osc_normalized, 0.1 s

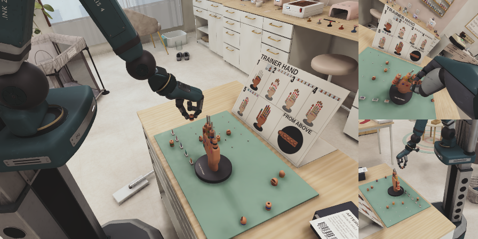R 452 108 252, 0 14 -99, 100 2 0, 3, tips 15 33 124, 16 58 125, 7 45 62. Base. Camera 465 -512 685, -7 81 -58, 99 0 -12

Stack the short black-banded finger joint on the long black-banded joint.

[0.098, -0.055, 0.007, 0.005, 0.000, -0.040, 1.00, 0.000, 0.000, 0.000, 0.000, 0.000, 0.000, 0.000, 0.000, 0.000, 0.000, 0.000, 0.000]
